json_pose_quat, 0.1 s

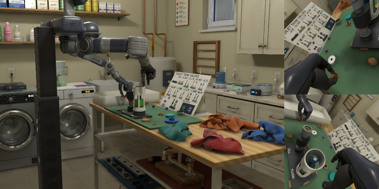R 463 -132 229, 0 0 -100, 77 64 0, 39, tips 15 8 125, 15 82 125, 6 43 74, -10 41 66, -21 39 60. L 490 253 104, 0 0 -100, -76 65 0, 0, tips 15 -36 124, 16 -58 125, 6 -44 65, -10 -41 58, -22 -41 53. Base. Camera -468 -1840 451, 46 87 -15, 88 -47 0
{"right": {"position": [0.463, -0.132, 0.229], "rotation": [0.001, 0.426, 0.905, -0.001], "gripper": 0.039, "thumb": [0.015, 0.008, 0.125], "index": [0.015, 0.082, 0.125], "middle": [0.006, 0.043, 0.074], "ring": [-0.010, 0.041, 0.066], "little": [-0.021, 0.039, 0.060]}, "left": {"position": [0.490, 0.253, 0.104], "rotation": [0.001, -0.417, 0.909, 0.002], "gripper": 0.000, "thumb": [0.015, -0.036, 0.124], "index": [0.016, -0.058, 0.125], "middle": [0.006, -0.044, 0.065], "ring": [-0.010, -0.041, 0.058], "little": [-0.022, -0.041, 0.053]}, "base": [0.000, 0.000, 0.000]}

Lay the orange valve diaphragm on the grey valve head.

{"right": {"position": [0.481, -0.178, 0.209], "rotation": [0.000, 0.426, 0.905, 0.000], "gripper": 0.036, "thumb": [0.015, 0.011, 0.125], "index": [0.015, 0.080, 0.125], "ring": [-0.010, 0.041, 0.065], "little": [-0.021, 0.039, 0.059]}, "left": {"position": [0.482, 0.216, 0.146], "rotation": [0.000, -0.417, 0.909, 0.002], "thumb": [0.016, -0.043, 0.123], "index": [0.017, -0.052, 0.123], "ring": [-0.011, -0.042, 0.057], "little": [-0.021, -0.041, 0.053]}}
